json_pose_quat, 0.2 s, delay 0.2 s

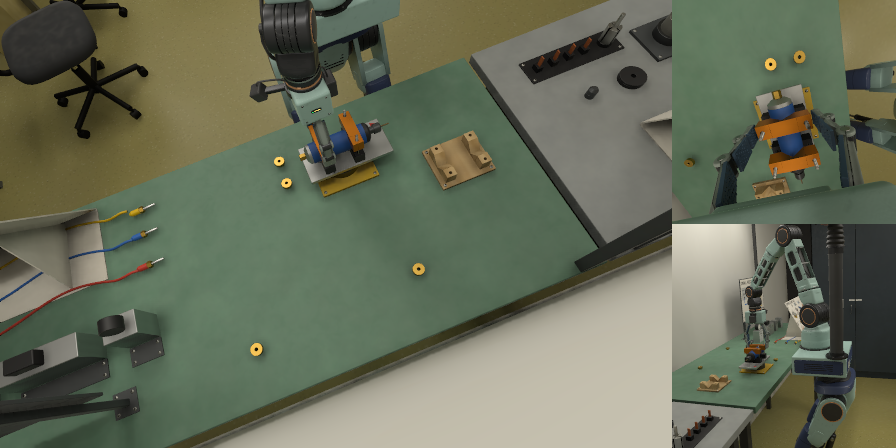R 376 -148 123, 0 0 -100, -100 0 0, 92. Base. Camera 832 -214 789, -37 4 -93, 36 93 -11
{"arm": {"position": [0.376, -0.148, 0.123], "rotation": [0.002, -0.708, 0.707, 0.000], "gripper": 0.092}, "base": [0.000, 0.000, 0.000]}

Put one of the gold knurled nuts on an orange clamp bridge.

{"arm": {"position": [0.376, -0.148, 0.128], "rotation": [0.002, -0.708, 0.706, 0.001], "gripper": 0.101}}
